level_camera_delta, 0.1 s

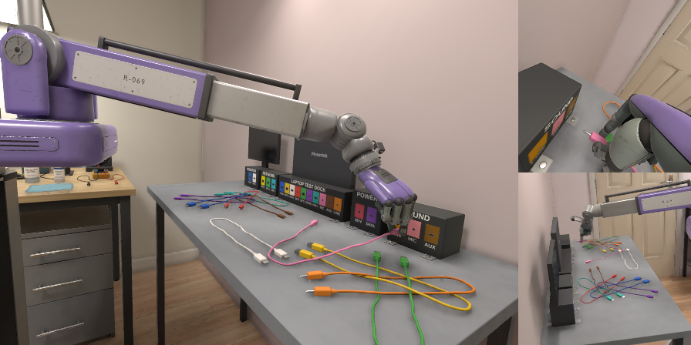R 298 185 559, 18 97 13, 48 3 -87, 0, tips 16 39 122, 16 61 122, 7 33 71, -8 29 64, -18 31 57. Base. Camera 248, 1 14 99, 100 -5 0

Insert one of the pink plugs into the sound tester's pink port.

R515503512499499502501t501509497i501492498m500500500r500500499l502500500
